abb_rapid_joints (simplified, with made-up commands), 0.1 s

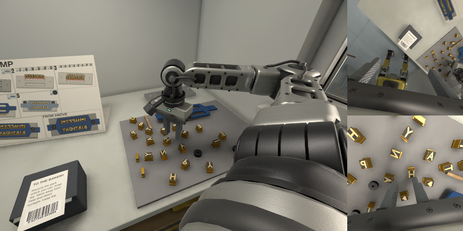R joints -29 86 30 122 -92 91 117, 323 -393 924, 1 1 -100, 100 4 1, 33. L joints 150 -12 -130 44 -16 107 -136, 401 -42 1276, 0 0 -100, 0 -100 0, 110. Torso joints 386. Base. Head -55 35. Camera 90 -72 1277, 47 -67 -58, -82 -58 0
T_ROB_R: MoveAbsJ [-29.3,86.2,29.8,121.5,-92.4,91.2,117.4], v10, fine, tool0;
T_ROB_R: g_MoveTo 32.9;
T_ROB_L: MoveAbsJ [150.0,-12.3,-130.3,43.8,-15.8,106.8,-135.6], v10, fine, tool0;
T_ROB_L: g_MoveTo 110.0;
Set_torso [386.5];
Set_base [0.0,0.0,0.0];
Set_head [-54.6,35.2];

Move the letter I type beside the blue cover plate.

T_ROB_R: MoveAbsJ [-38.2,71.2,46.3,125.4,-98.1,103.8,90.6], v800, fine, tool0;
T_ROB_L: MoveAbsJ [150.1,-12.3,-130.2,44.1,-15.8,106.6,-135.5], v20, fine, tool0;
Set_base [-0.1,0.2,0.0];
